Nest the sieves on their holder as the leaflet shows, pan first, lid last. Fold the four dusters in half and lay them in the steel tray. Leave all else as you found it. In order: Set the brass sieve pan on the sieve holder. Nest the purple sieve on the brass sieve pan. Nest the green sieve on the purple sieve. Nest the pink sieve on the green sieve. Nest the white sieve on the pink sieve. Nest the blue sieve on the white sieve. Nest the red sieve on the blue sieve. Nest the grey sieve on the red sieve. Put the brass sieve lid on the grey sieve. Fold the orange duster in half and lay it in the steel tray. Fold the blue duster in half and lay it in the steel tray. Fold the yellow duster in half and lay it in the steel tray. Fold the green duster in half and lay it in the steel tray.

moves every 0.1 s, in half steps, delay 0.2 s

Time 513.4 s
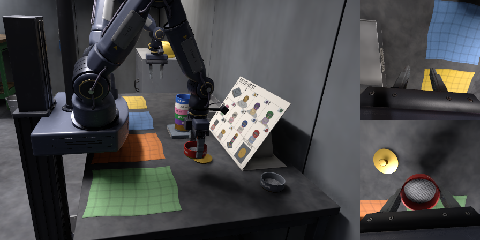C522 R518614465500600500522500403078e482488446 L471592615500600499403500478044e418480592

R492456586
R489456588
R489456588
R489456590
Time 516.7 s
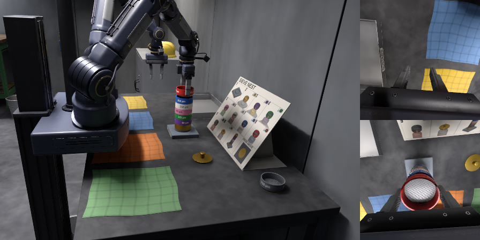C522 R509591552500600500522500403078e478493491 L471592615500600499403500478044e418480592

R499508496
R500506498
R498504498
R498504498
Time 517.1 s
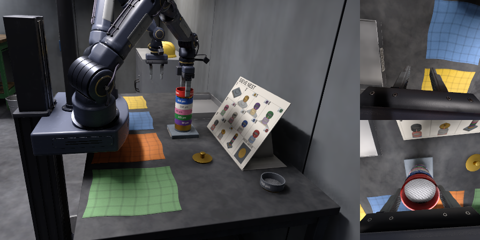C522 R509592552500600500522500403078e478493492 L471592615500600499403500478044e418480592

R498504498
R498506498
R498506498
R498504498
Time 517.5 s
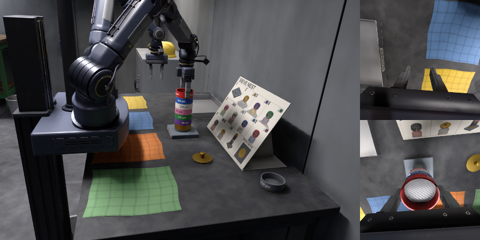C522 R509594552500600500522500403078e479494492 L471592615500600499403500478044e418480592

R498506498
R498510498
R498498498
hold
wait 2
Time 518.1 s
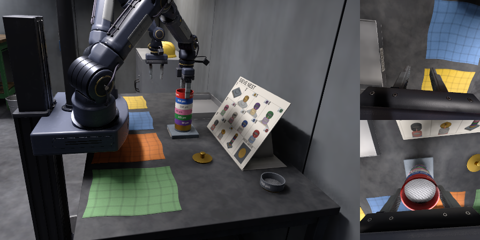C522 R509594552500600500522500403078e479494492 L471592615500600499403500478044e418480593

hold
hold
R498498498500500500523
hold
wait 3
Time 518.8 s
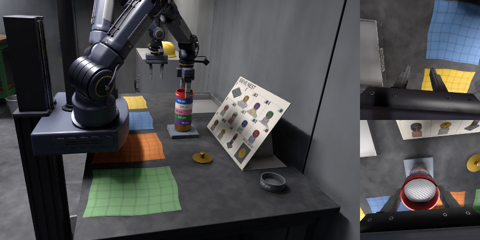C522 R509594552500600500522500403082e479494492 L471592615500600499403500478044e418480592

hold
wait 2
R498486498
R498468498
R499448496
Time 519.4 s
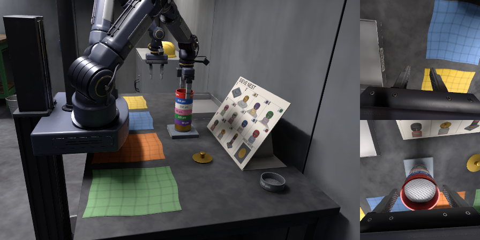C522 R509594552500600500522500403101e478493492 L471592615500600499403500478044e418480592

R501438488
R510440461
R521452431
R530474408
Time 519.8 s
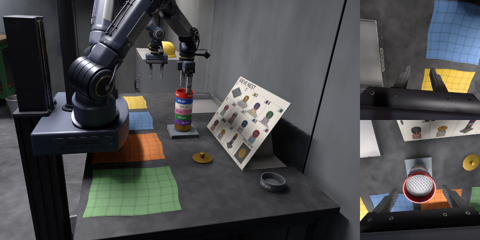C522 R510583550500600500522500403101e476489486 L471592615500600499403500478044e418480592

R532490399
R532500399
R535500397
R535502397
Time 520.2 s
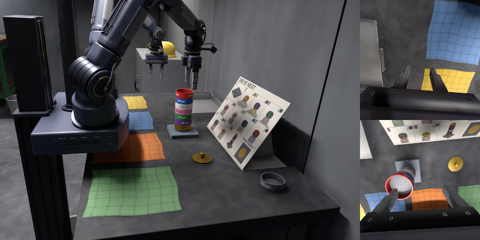C522 R516579532500600500522500403101e476484472 L471592615500600499402500478044e418480592

R536506399
R539518406
R545530407
R546536412
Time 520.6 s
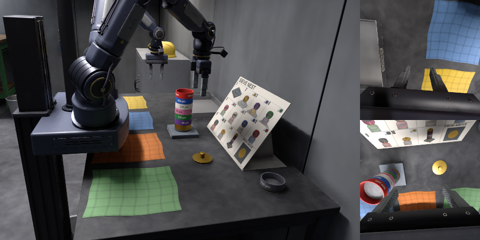C522 R524580511500600500522500403101e476483461 L471592615500600499403500478044e418480592

R545538414
R545540416
R547540416
R547540414
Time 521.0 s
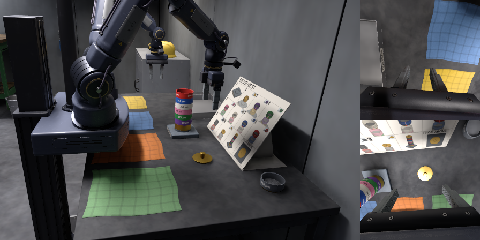C522 R534588493500600500522500403101e481486455 L471592615500600499403500478044e418480592

R545540416
R547540414500500498500
R548540412
R549540414
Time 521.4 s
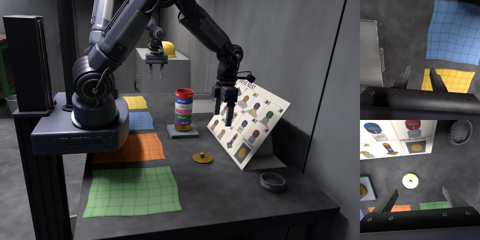C522 R544596476500600500522500403101e487491449 L471592615500600499403500478044e418480592

R550540419
R560542431
R571544446
R582544462
